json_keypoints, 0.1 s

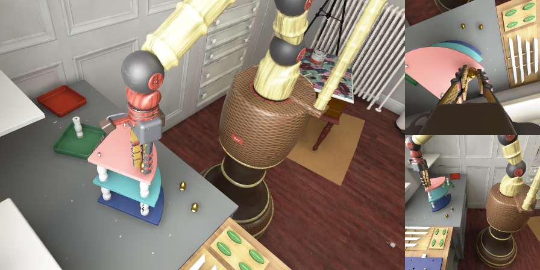R 700 0 1043, 0 1 -100, 26 97 1, 22. Base. Camera 994 368 1628, -59 -41 -70, -67 73 14
{"arm": {"points": [699.5, -1.3, 1162.6, 694.5, -20.8, 1042.4, 705.3, 20.0, 1042.8]}, "base": [0.0, 0.0, 0.000]}

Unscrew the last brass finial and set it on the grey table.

{"arm": {"points": [700.3, -1.2, 1167.8, 698.1, -10.2, 1047.7, 703.3, 9.4, 1047.9]}}
